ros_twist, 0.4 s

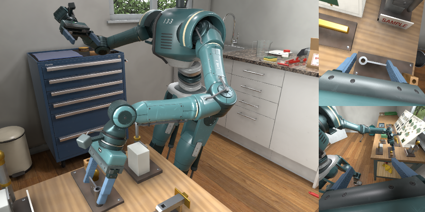R 446 -51 346, -27 84 -47, 91 38 16, 110. L 559 476 44, 43 8 -90, 15 -99 -1, 84. Base. Camera 631 986 479, -42 -82 -38, -89 45 0

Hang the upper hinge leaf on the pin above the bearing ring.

right_twist: {linear: {x: 0.000, y: 0.000, z: 0.000}, angular: {x: 0.00, y: 0.00, z: 0.00}}
right_gripper: {position: 0.110}
left_twist: {linear: {x: 0.004, y: -0.003, z: -0.011}, angular: {x: 0.00, y: 0.00, z: 0.00}}
left_gripper: {position: 0.084}
cmd_vel: {linear: {x: 0.000, y: 0.000}, angular: {z: 0.000}}
